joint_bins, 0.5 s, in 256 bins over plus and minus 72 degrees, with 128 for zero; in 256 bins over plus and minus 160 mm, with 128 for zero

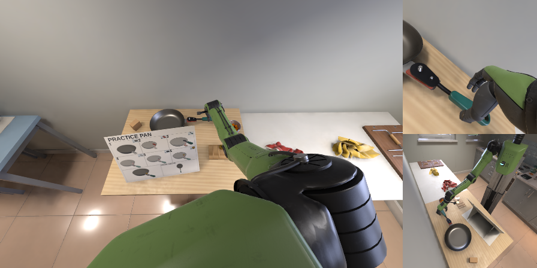R joints 31 11 50 -47 13, 642 -293 69, -2 -3 -100, 96 -28 -2, 54, tips 15 12 125, 24 81 125, 6 81 126, -10 41 66. Torso joints 921. Base. Head -22 59. Camera 113 -26 801, 48 -20 -85, -38 -92 0

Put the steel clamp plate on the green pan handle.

121 130 149 118 131 144 128 128 128 128 128 128 128 128 128 128 128 128 128 128 128 128 128 128
